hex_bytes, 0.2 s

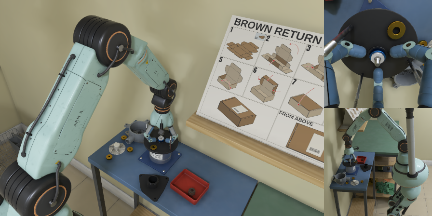R 22 724 769, 0 100 0, -85 0 53, 44, tips 0 -30 132, 26 15 132, -26 15 132. Base. Camera 834, 2 59 80, 100 -4 0

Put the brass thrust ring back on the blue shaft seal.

8027FF66C800800800B19800800800800800800800800800800800800
